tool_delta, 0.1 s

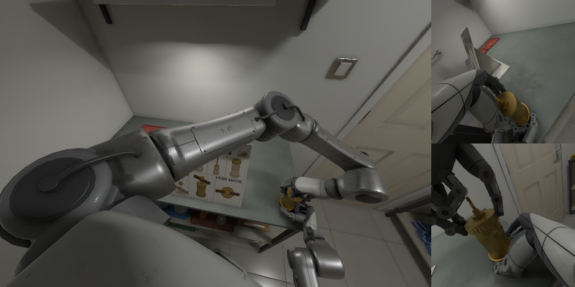R 329 669 247, -46 52 71, 84 1 54, 37, tips 13 14 134, 16 87 135, 7 48 68, -11 46 60. L 326 577 250, 1 100 -1, 87 -1 -49, 55, tips 13 -16 134, 26 -87 135, 7 -86 135, -11 -47 60. Base. Head 32 47. Camera 684, 0 73 68, 100 0 0

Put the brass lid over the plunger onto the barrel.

R497500500500499499485t494526495i503471494m500500500r500500500 L501499503501500557485t500476496i499512499m500511498r500500500 B500500500
